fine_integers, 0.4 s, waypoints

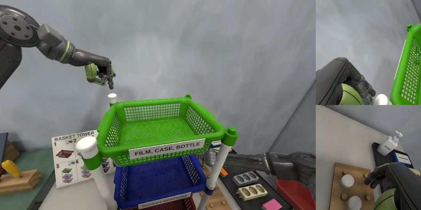R 523 -326 81, 0 1 -100, 91 -41 -1, 55, tips 15 12 124, 23 82 125, 7 82 125, -10 40 66, -21 40 59. L 507 122 616, 21 -21 -95, -68 67 -30, 0, tips 21 -44 80, 17 -46 124, 6 -44 74, -10 -40 66, -22 -39 59. Base. Head -6 26. Camera 116 -10 724, 89 -9 -44, -10 -99 0
52303,-32629,8068,-26337,-16949,-41,5478,1474,1213,12420,2346,8182,12543,650,8200,12507,-972,3998,6579,-2117,3955,5894,50730,12249,61611,-11485,27690,-4235,0,2099,-4384,8036,1744,-4632,12403,601,-4359,7448,-1037,-4016,6643,-2217,-3862,5941,0,0,0,-1051,4552

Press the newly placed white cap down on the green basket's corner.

52319,-32367,7452,-26450,-16860,-135,5514,1474,1221,12421,2425,8200,12519,647,8258,12515,-976,3989,6573,-2094,3958,5904,50667,12191,61500,-11479,27686,-4250,0,2150,-4484,8061,1789,-4670,12427,601,-4359,7439,-1037,-4018,6634,-2211,-3843,5983,-5,13,-2,-1051,4555
